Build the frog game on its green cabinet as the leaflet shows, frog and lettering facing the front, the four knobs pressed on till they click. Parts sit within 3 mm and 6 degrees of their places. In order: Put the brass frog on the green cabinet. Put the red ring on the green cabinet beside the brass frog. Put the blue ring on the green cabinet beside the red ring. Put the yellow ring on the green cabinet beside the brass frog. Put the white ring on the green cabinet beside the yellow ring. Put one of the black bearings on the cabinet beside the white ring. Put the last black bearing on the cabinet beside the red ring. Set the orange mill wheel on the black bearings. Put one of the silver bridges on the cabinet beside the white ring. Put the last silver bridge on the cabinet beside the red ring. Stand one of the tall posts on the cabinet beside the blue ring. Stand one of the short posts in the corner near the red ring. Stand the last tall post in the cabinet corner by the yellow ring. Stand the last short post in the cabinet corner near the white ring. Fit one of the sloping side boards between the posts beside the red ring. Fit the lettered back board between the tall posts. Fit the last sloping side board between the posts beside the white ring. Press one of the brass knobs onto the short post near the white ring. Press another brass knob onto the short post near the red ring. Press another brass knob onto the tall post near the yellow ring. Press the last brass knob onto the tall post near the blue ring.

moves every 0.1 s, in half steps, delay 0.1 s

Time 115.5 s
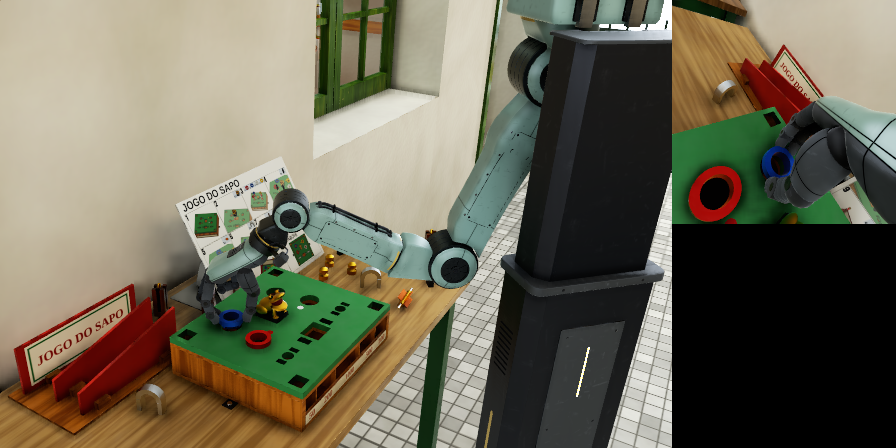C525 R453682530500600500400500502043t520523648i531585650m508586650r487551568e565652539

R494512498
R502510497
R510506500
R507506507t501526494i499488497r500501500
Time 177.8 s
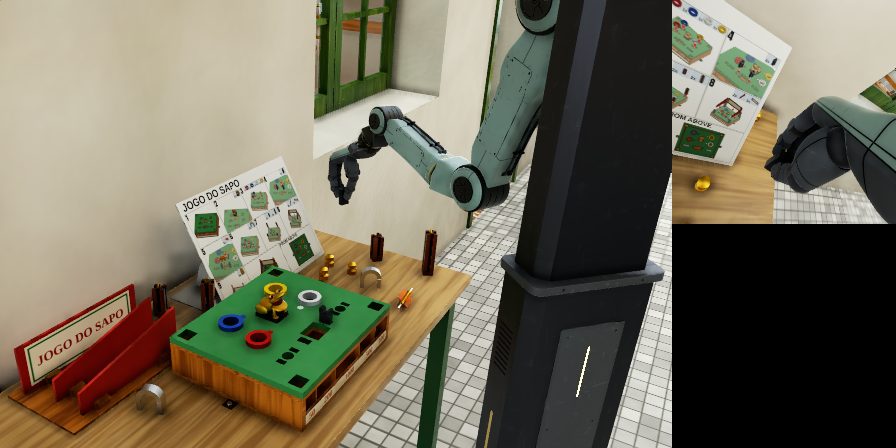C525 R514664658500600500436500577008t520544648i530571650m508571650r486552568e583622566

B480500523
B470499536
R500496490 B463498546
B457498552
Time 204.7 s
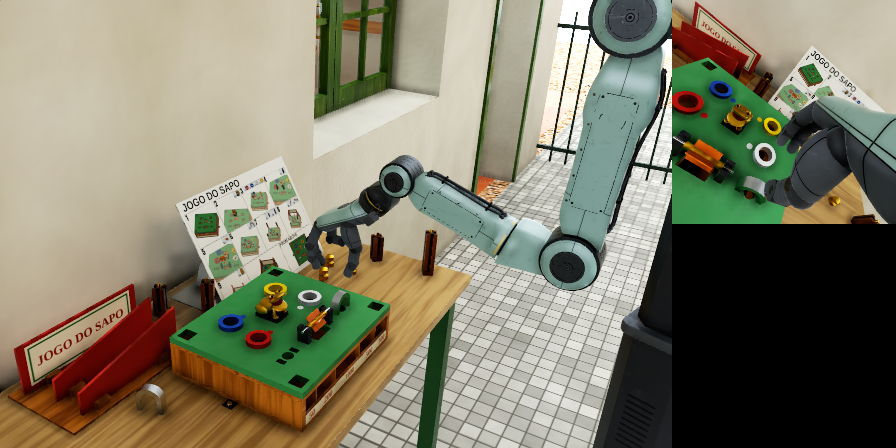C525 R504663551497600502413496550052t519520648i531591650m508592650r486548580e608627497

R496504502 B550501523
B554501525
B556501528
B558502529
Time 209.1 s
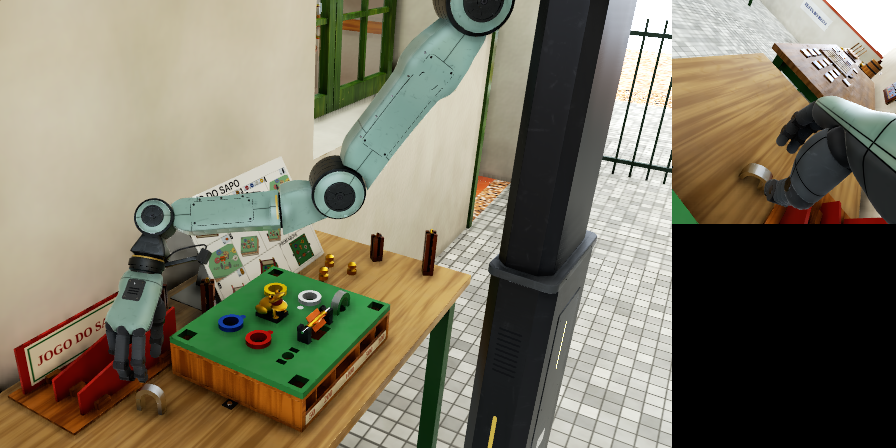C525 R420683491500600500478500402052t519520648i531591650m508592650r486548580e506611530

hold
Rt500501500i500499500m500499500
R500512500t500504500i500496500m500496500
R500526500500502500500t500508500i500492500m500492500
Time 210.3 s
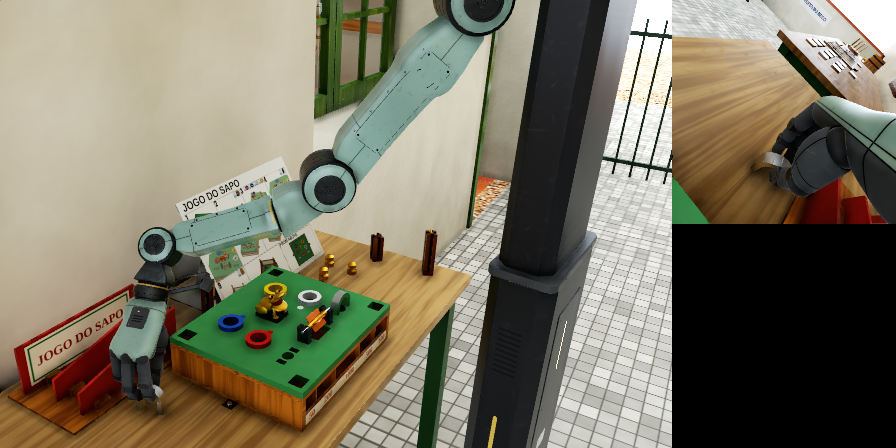C525 R420698491500600500476500403016t520538649i531572650m508572651r486548580e501607530

Rt502523492i498489496m499490495r500500496
Rt503524492i498489496m499490495
Rt503524492i498488496m499489495r500500496
R501504502
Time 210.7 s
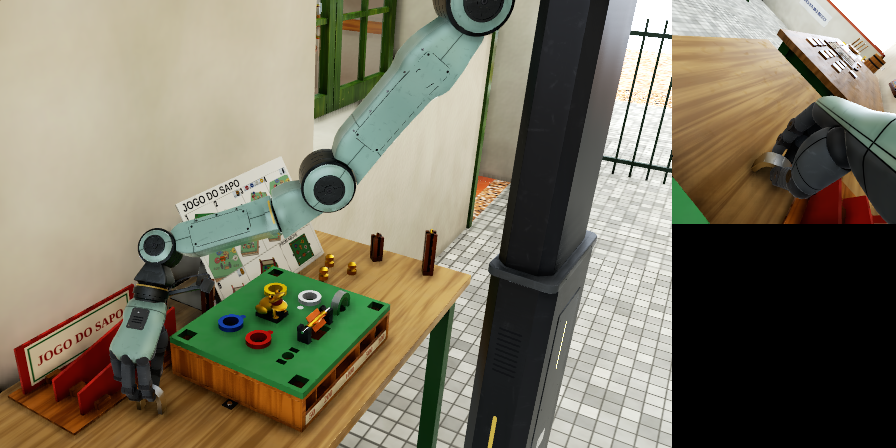C525 R420698491500600500476500403012t519539648i531571650m508570649r486548576e501607530

Rr500500497
Rr500501497
hold
Rr500501497
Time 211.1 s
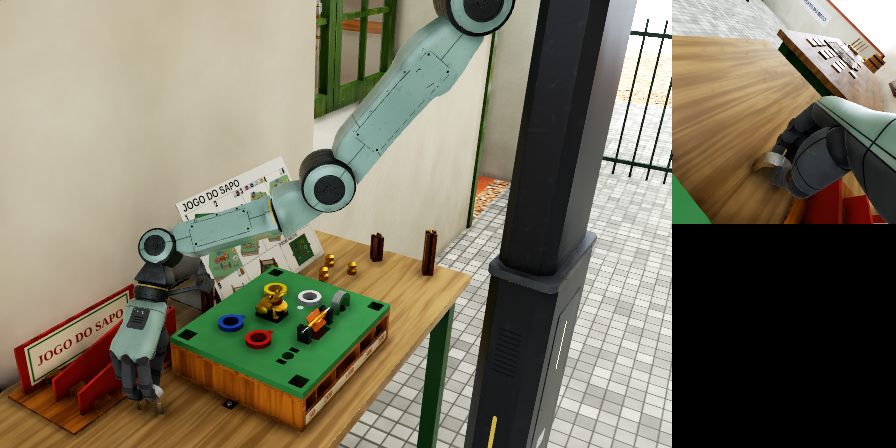C525 R420698491500600500476500403012t519539648i530570650m508570649r486549572e501607530

hold
R500490500500502500500r500501497
R500470500500506500500
R500456500500514500500
R504452501500526500500r500502499
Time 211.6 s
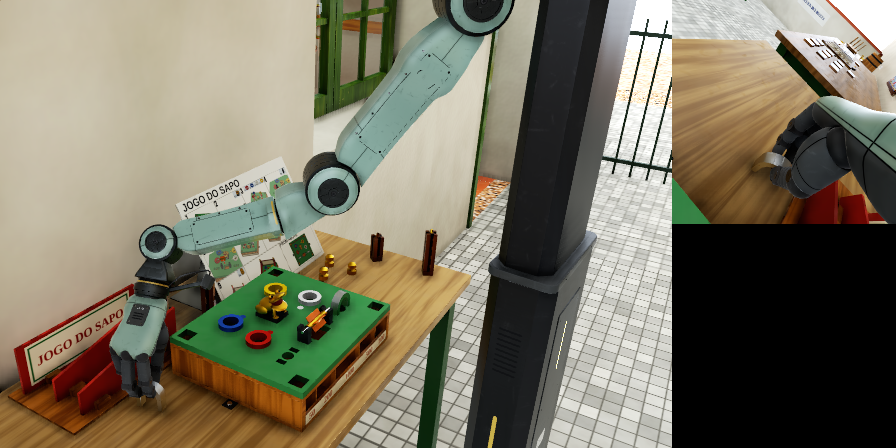C525 R420695491500600500474500403012t519539648i530570650m508570649r486550568e504609530

R507452502500532500500
R515452502500536500500
R522452504500538500500
R526452505500538500500
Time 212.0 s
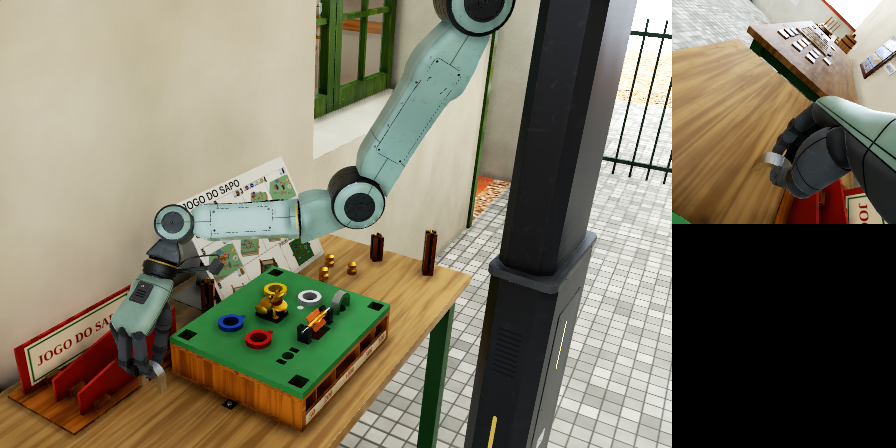C525 R422684491500600500452500412012t519539648i530570650m508570649r486552567e517617530

R538454508500542500500
R549458511501544502500
R560464515501548502500
R573470515500554500500
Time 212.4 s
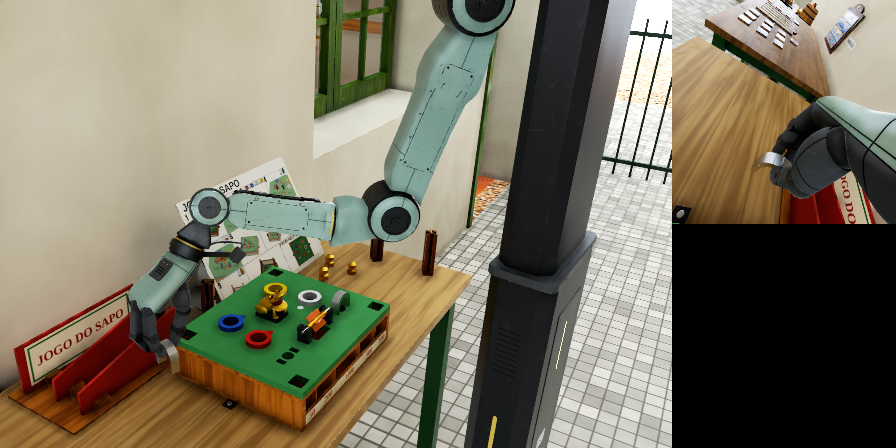C525 R430673493499600500427499432012t519539648i530570650m508570649r486552567e534623531

R580482517500556500500
R580492517500554500500
R580498517502552499500
R577502516502552499500
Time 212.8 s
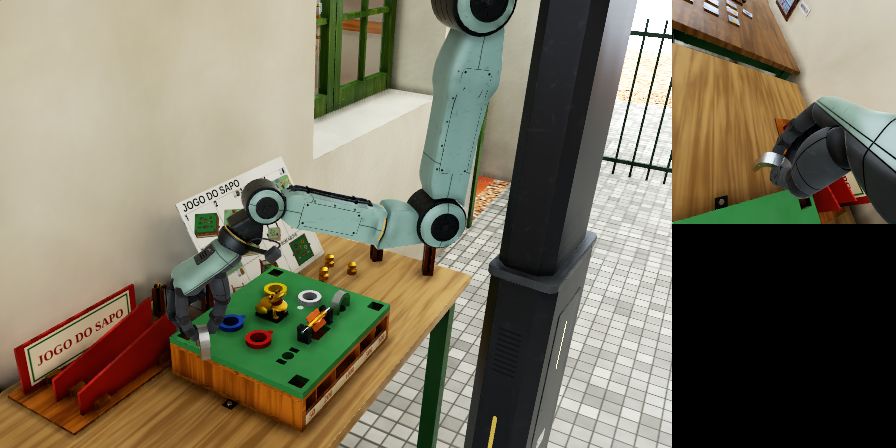C525 R447668497498600500405498467012t519539648i530570650m508570649r486552567e556626535

R575506517502552499500
R575508517501550498500
R577508516501550498500
R578510518502552499500
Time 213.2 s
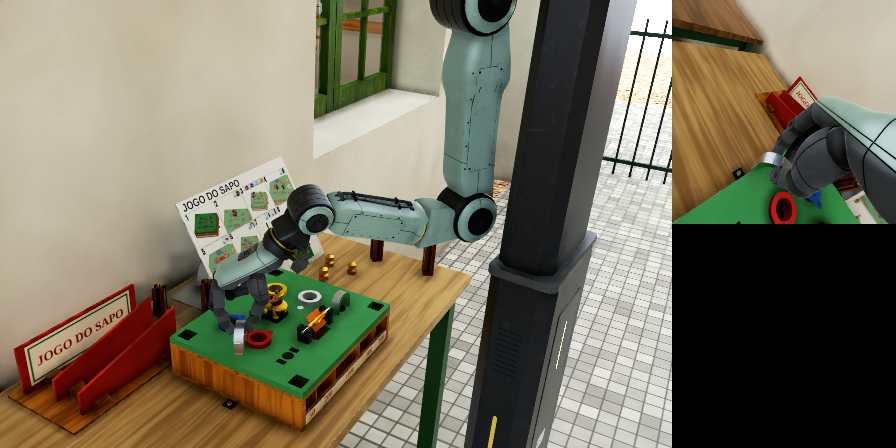C525 R464667501498600501400498507012t519539648i530570650m508570649r486552567e571626541

R576512519502552499500
R564518515501546498500
R548524509501536498500
R528530505501522498500
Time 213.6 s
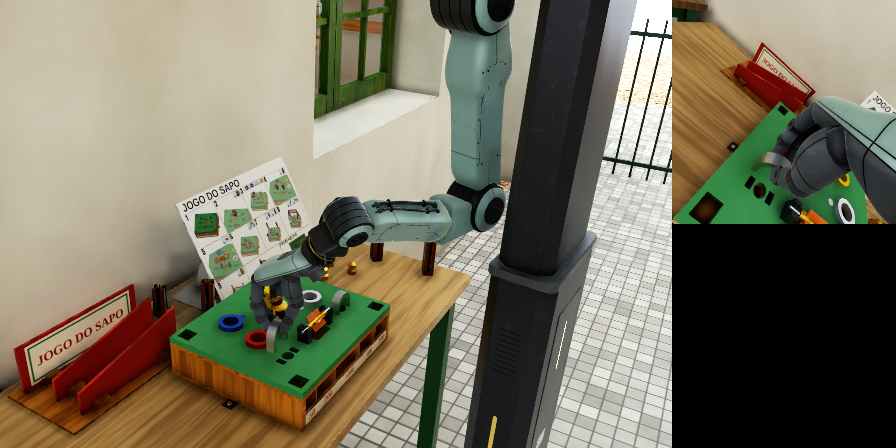C525 R480669505498600501410498544012t520539648i530570650m508570649r486552567e576624549

R511532501
R502522499
R500508500
hold
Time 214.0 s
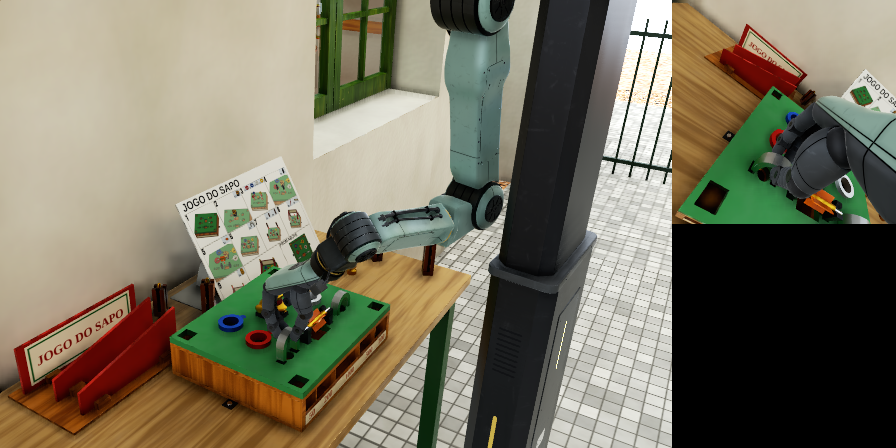C525 R484674505499600502415498552012t520539648i530570650m508570649r486552567e576624550

hold
hold
R500502500501500502500
R500504500
R502508499
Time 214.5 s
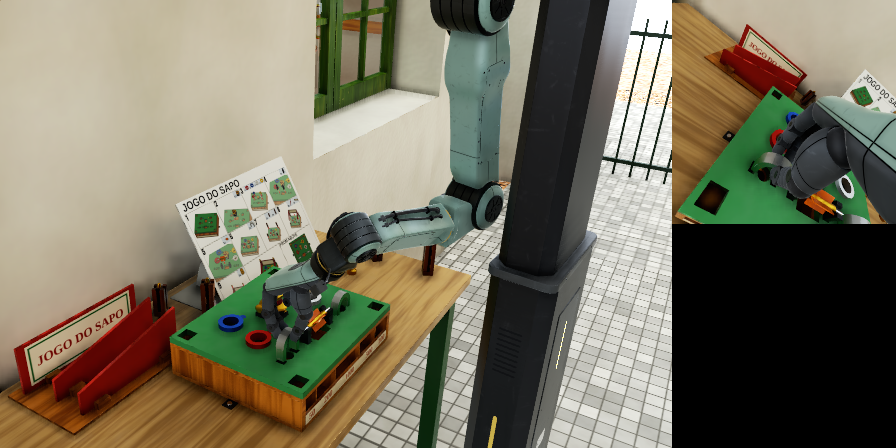C525 R484674505498600502415497552012t520539648i530570650m508570649r486552567e576624550

R502512499
R500512500
R500512500
R500514500
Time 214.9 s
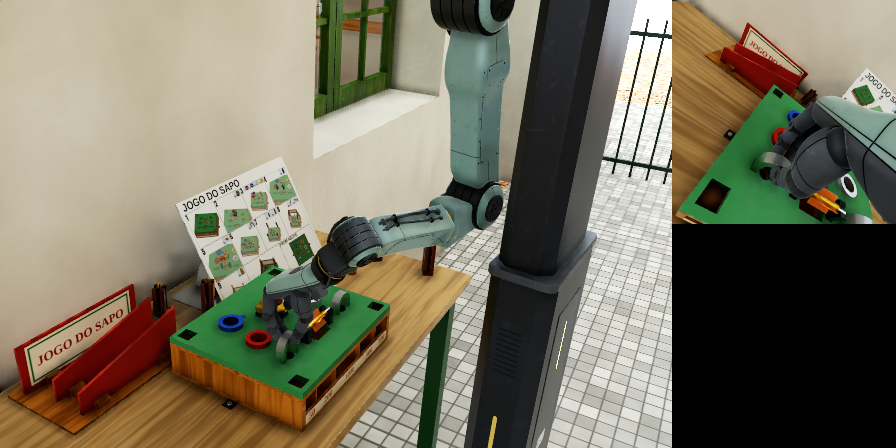C525 R484676505498600502415497552012t519539648i530570650m508570649r486552567e576624551

R500514500
R500512500
R500512500
R500510500
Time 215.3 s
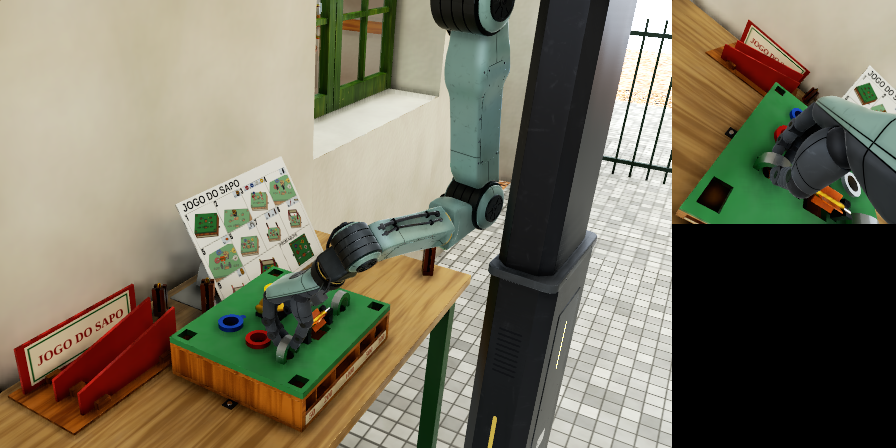C525 R484679505498600502415497552012t519539648i530570650m508570649r486552567e576624551

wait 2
R500508500t501515495i499492497m499493497
R500510500t500504499i500498499m500498499
Rt500499500i500501500m500501500
hold
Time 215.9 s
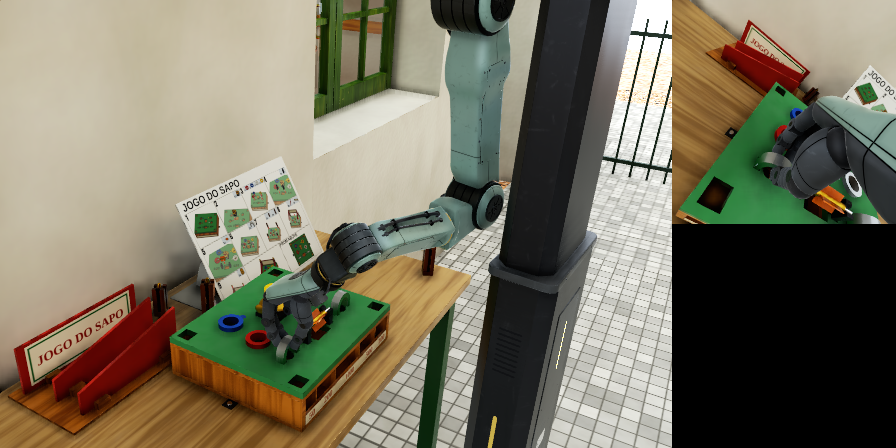C525 R484679505498600502415497552013t519538648i531571650m508570649r486552567e576624551

Ri500501500m500501500
Rt500499500i500501500m500501500
Rt500497500i500504500m500504500
Rt501494500i500508500m500508500r500498504
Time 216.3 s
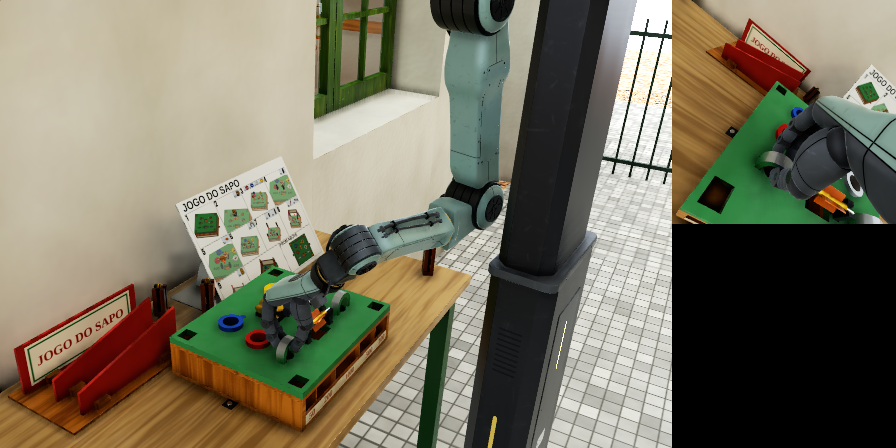C525 R484680505498600502415497552017t519537648i531573650m508572650r486552567e576624551

Ri500506500m500507500r500497508
Rt500498500i500504500m500504500r500497508
R500498500i500502500m500502500r500498507
R500480500t500497500i500505500m500504500r500499505
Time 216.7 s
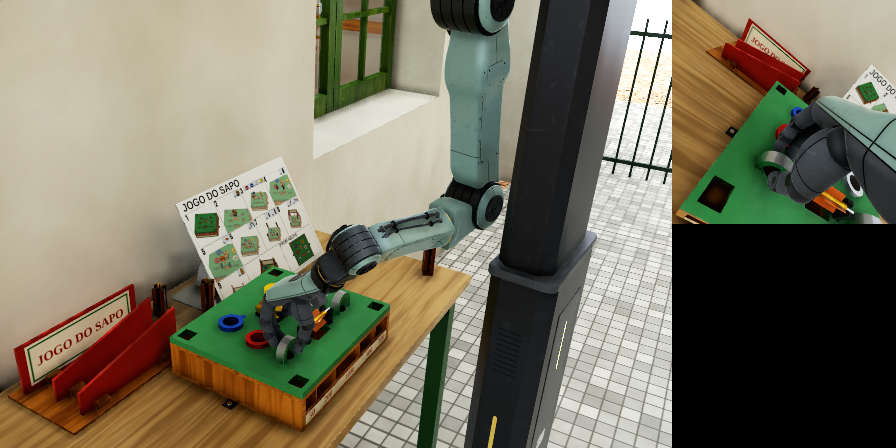C525 R484680505498600502415497552029t520532648i531579650m508579650r486549573e576624551

R495462504t500493500i500508500m500508500
R470456519500494500500t500490500i500510500m500510500
R446460536500486500500t500488500i500511500m500511500
R434474545500484500500t500490500i500510500m500510500r500500501
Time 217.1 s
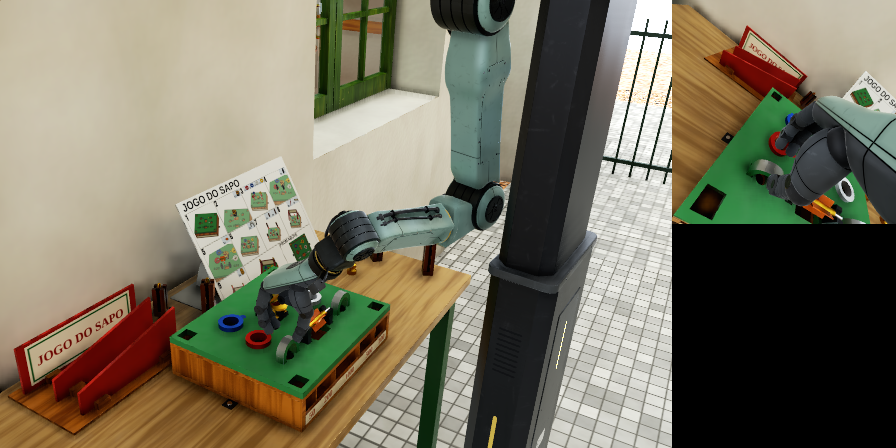C525 R481672507498600502414497550042t519526648i531587650m508587650r486548579e577624549

R429488551500484500500
R429494553500484500500
R431496557501484502500
R430498561501482502500
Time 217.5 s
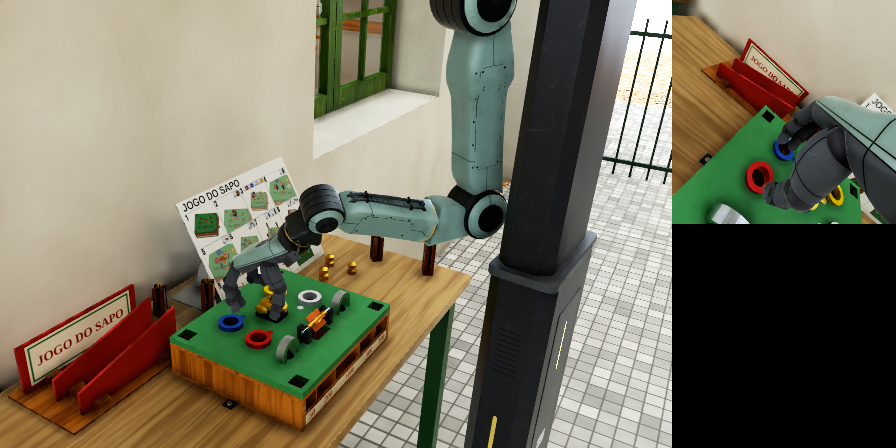C525 R466668518499600501408499539061t519516648i531596650m508597650r486548580e575625542

R431500565501480502500
R432502571500480500500
R434502576500478500500
R439502581500476500500
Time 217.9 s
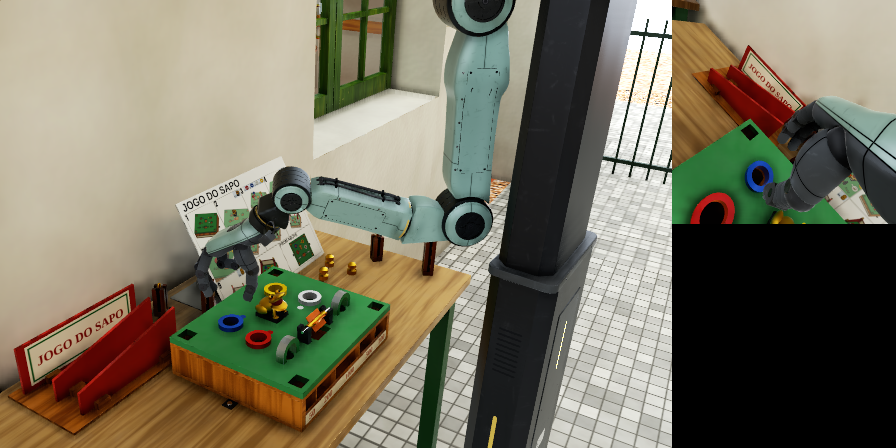C525 R451668532500600500403499525062t519516648i531597650m508597650r486548580e566626536

R447502587501474502500
R457502586501474502500
R468502579500478500500
R480504562500482500500
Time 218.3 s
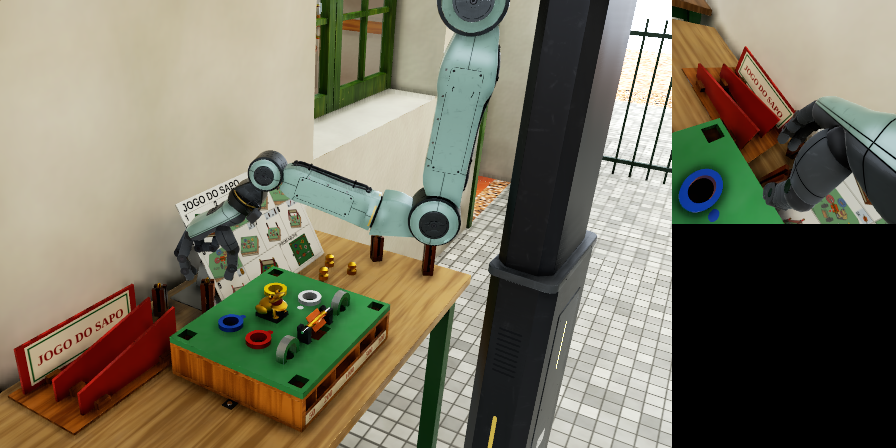C525 R439668551500600500400500505062t519516648i531597650m508597650r486548580e553626537

R492508538502488499500
R499510519
hold
R500502500
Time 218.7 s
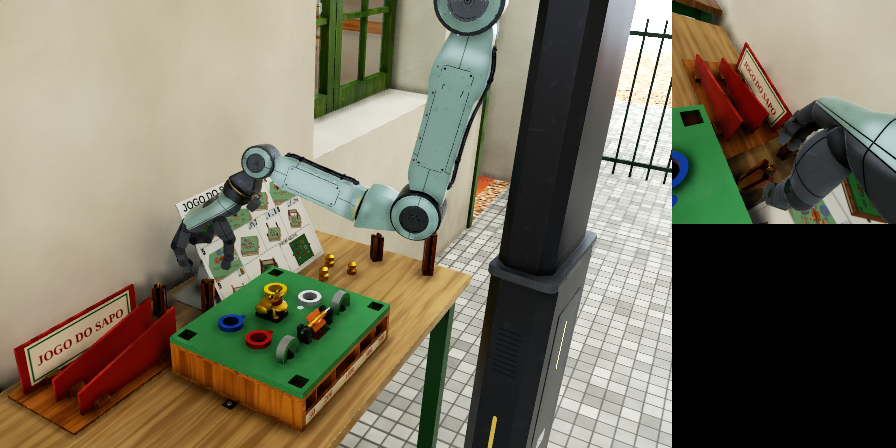C525 R436669561500600500400500496062t519516648i531597650m508597650r486548580e547626540

hold
hold
hold
hold
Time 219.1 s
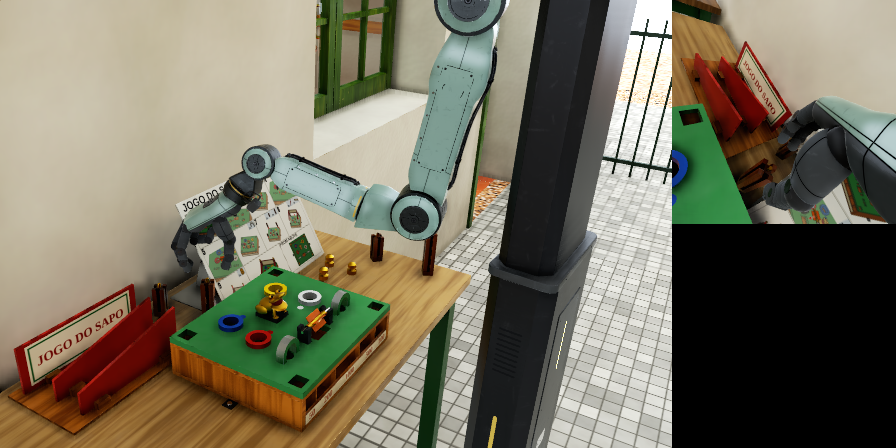C525 R437669561500600500400500496062t519516648i531597650m508597650r486548580e547626540

R499502498
hold
hold
hold
R500514500t500504500i500497500m500497500
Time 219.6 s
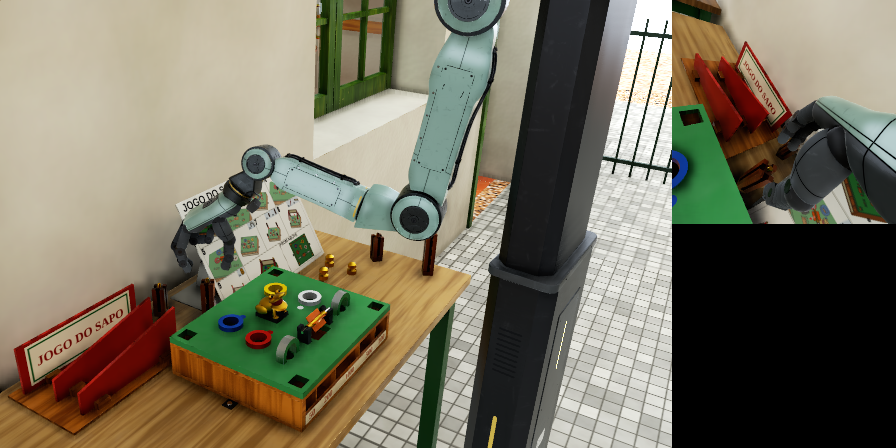C525 R436669560500600500400500496062t519516648i531597650m508597650r486548580e547626540

R500530500t500508500i500493500m500493500
R500544500t500511500i500490500m500490500
R500552500500498500500t500511500i500489500m500489500
R500548500t500510500i500489500m500489500
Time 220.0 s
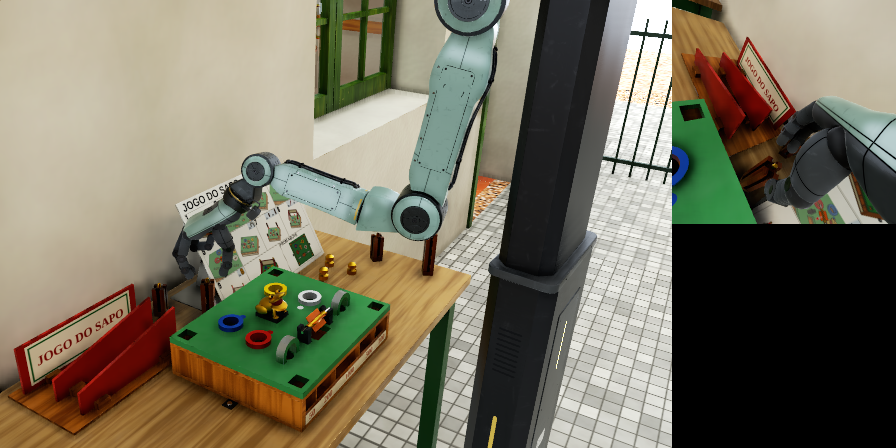C525 R436673560500600500400500496052t519521648i531592650m508592650r486548580e547626540

R500538500t500508500i500489500m500489500
R500528500t500508500i500490500m500490500
R500518500t500507500i500495500m500495500
R500510500t500498500i500499500m500500499
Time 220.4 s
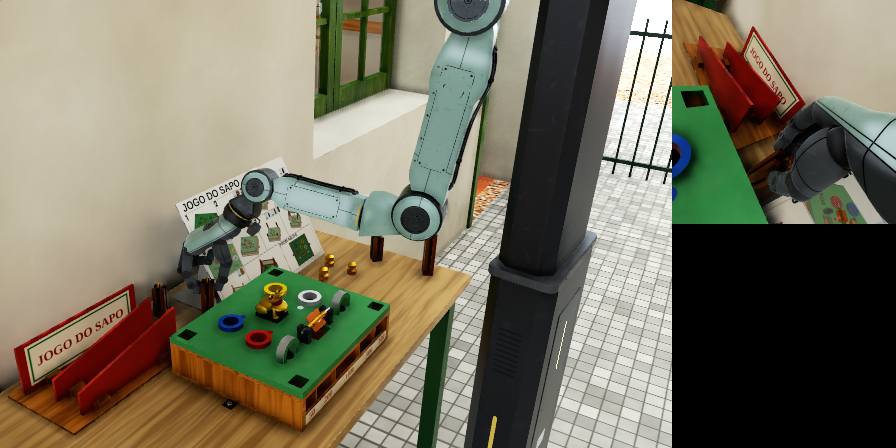C525 R436682560500600500400500495027t519532648i531579650m508579650r486548580e548626540

Rt501508498i499496499m500496498r500501498
Rt502517495i499491497m499492496r500500496
Rt503524492i498488496m499489496
Rr500500496
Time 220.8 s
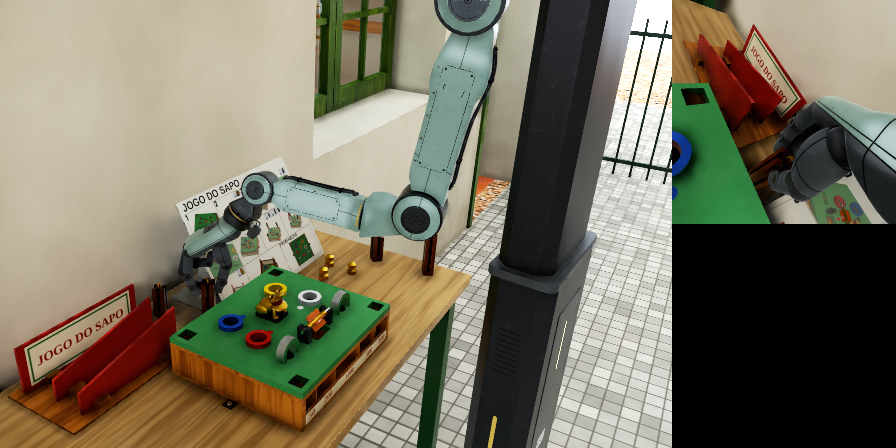C525 R436684560500600500400500495023t519534648i531576650m508576649r486549578e548626540

Rt502524492i498487496m500488496r500500497
Rt502523493r500500497
Rr500501497
Rr500501497
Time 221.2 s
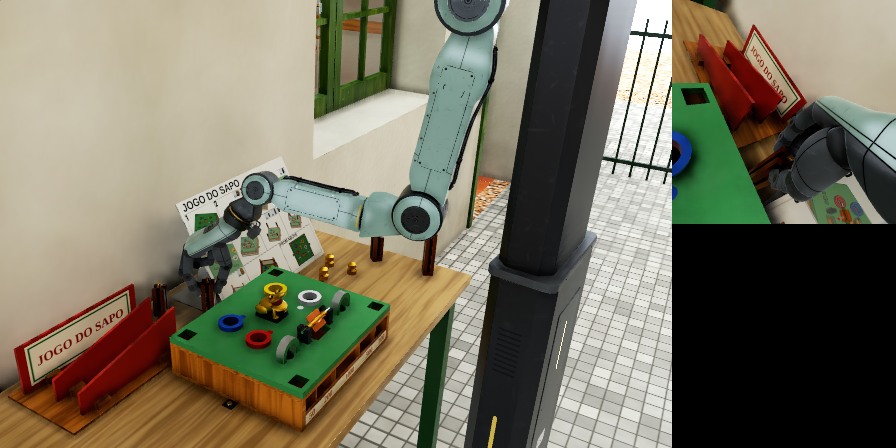C525 R436684560500600500400500495022t520535648i530576650m508576649r486548574e548626540

hold
R500498500r500501497
R500482500500502500500
R500460500500506500500
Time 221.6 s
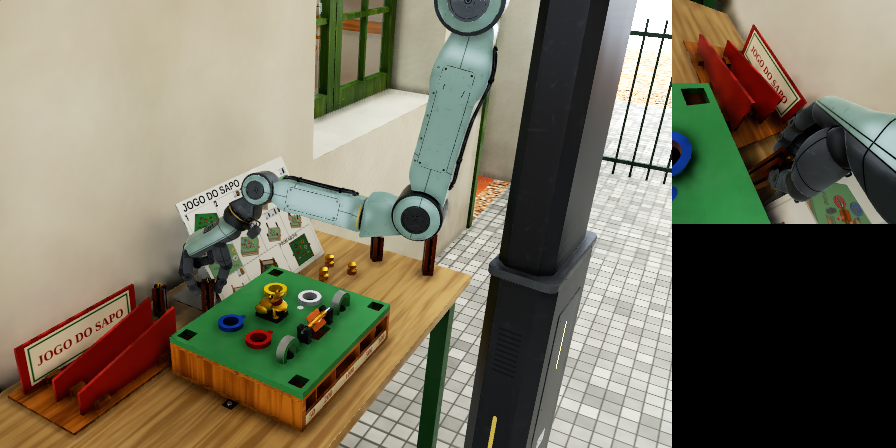C525 R436683560500600500400500495022t520535648i530576650m509575649r486550571e548626540

R501436496500514500500r500501498
R501416487500522500500
R498406469500528500500
R494408448500530500500
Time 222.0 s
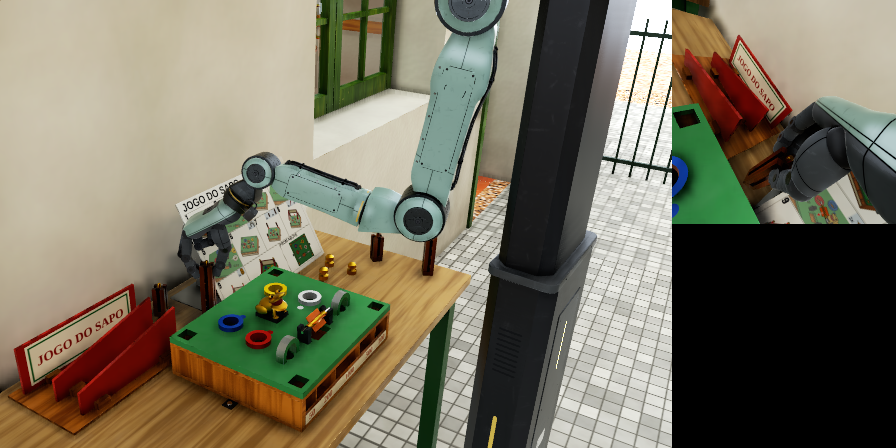C525 R436670559500600500400500506022t520535648i530576650m509575649r486551568e549626539

R489430424500530500500
R488456406500532500500
R488480395502530499500
R489498393502528499500
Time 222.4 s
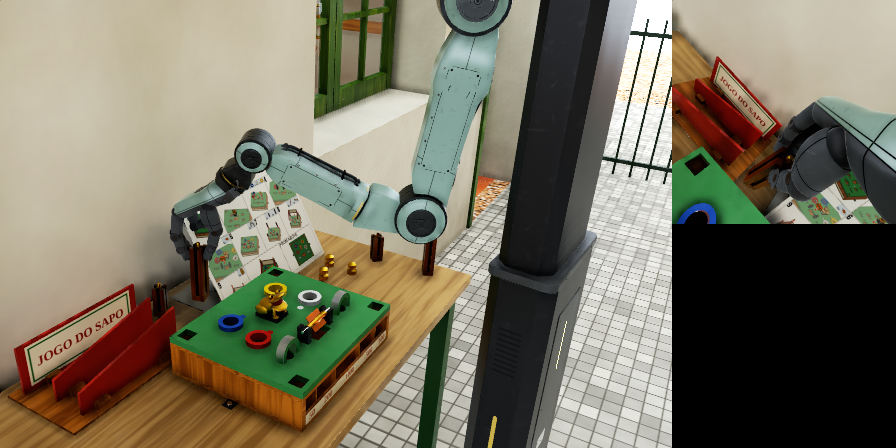C525 R435654544499600500404499529022t520535648i530576650m509575649r486551567e547626536

R490512405500526500500
R492522425498522499500
R494528456498514499500
R498530484
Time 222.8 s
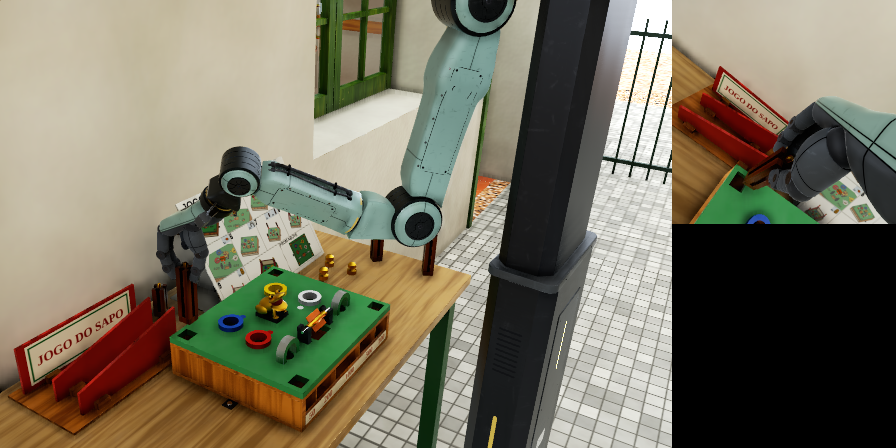C525 R432655523500600501412499548022t520535648i530576650m509575649r486551567e541625531

R499522498
hold
hold
hold
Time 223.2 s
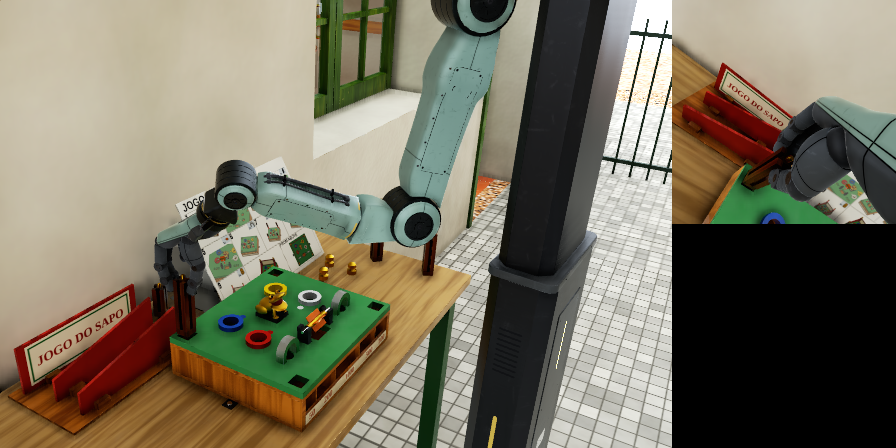C525 R432659521500600501413499550022t520535648i530576650m509575649r486551567e541625531

hold
R502504499
R502504499502502501500
R501506498
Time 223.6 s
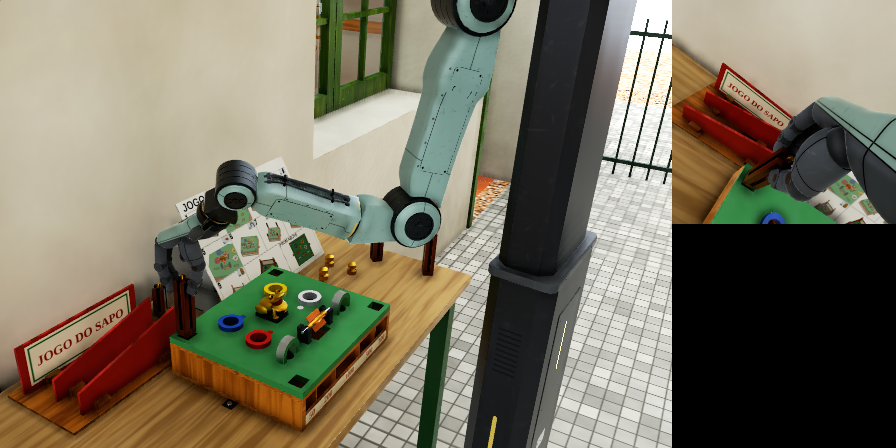C525 R432660521500600501413500550022t520535648i530576650m509575649r486551567e541625531

R499510498
R500512500
R501512502
R501514502
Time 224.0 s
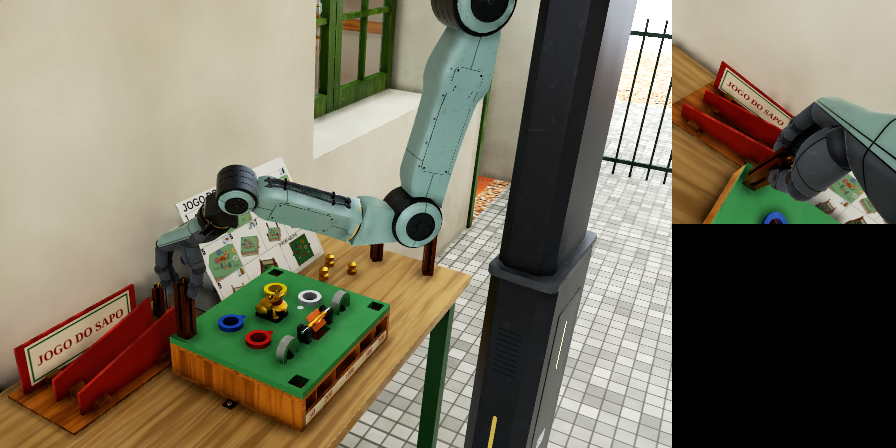C525 R432661521499600502414498551022t520535648i530576650m509575649r486551567e542625530

R500514500
R500512500
R500512500
R500512500
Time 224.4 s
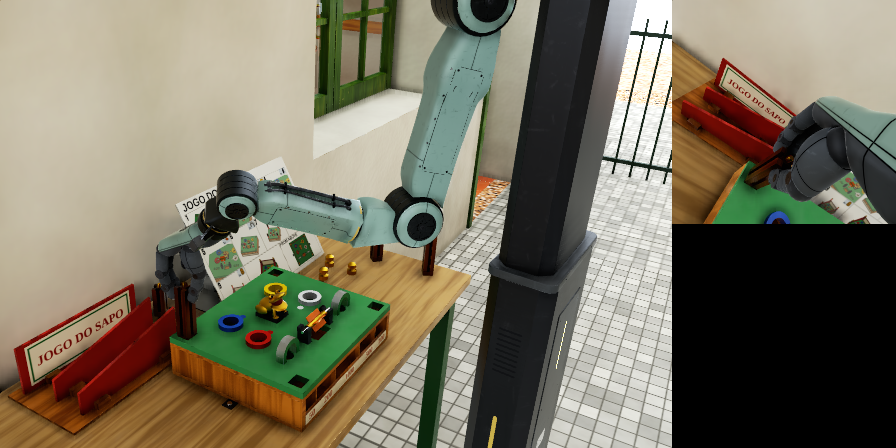C525 R432664521499600502414499551022t520535648i530576650m509575649r486551567e542625531

hold
hold
R500508500t502517495i499491497m499492497
Rt500505499i500497499m500498499
Rt500499500i500501500m500501500
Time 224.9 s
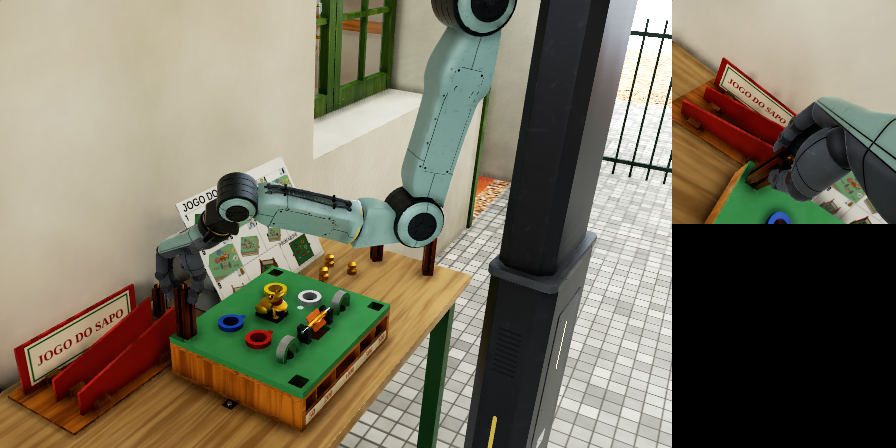C525 R432664521499600502414498551022t519535648i531576650m508576649r486551567e542625531

hold
R502508499t500499500i500501500m500501500
Ri500501500m500501500
Rt500497500i500503500m500503500
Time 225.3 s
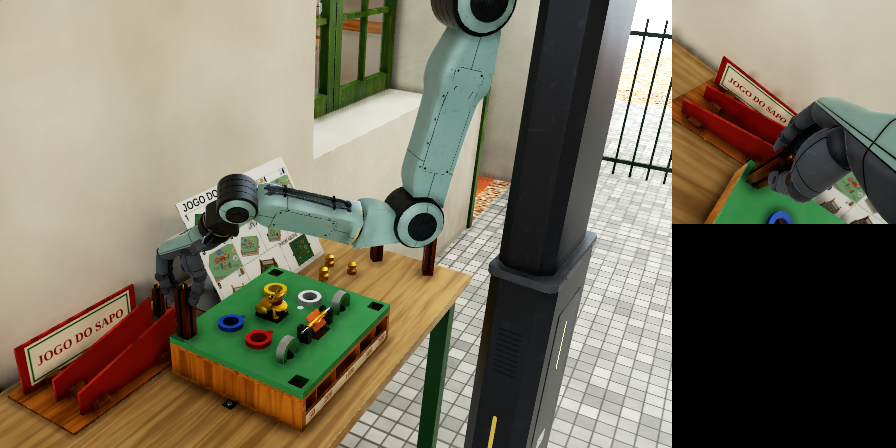C525 R432665521499600502414498551026t519532648i531578650m509577650r486551567e543625531

Rt500493500i500508500m500508500r500499504
Ri500506500m500507500r500497507
Rt500497500r500498509
R498490501i500501500r500499507
